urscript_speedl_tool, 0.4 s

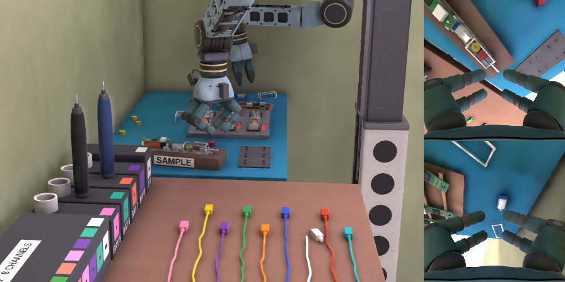R 103 482 2113, 18 98 1, -7 0 100, 23, tips 18 -20 109, 19 19 109, -19 19 109, -19 -19 108. L 3 451 1490, 0 100 0, 82 0 57, 22, tips 19 19 109, 19 -19 109, -19 -19 109, -19 19 109. Base. Camera 526, 0 30 95, 100 0 0

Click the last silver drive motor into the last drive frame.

speedl(in_tool([-0.003, 0.016, 0.024, 0.02, 0.00, 0.16]), a=5) # right
rq_move(200) # right
set_thumb([0.000, -0.001, 0.003]) # right
set_index([0.000, 0.004, 0.003]) # right
set_middle([0.000, 0.005, 0.002]) # right
set_ring([0.000, -0.003, 0.003]) # right
speedl(in_tool([0.000, 0.000, 0.000, 0.00, 0.00, 0.00]), a=5) # left
rq_move(204) # left
set_thumb([0.000, 0.000, 0.000]) # left
set_index([0.000, 0.000, 0.000]) # left
set_middle([0.000, 0.000, 0.000]) # left
set_ring([0.000, 0.000, 0.000]) # left
set_base([0.000, 0.000, 0.000])
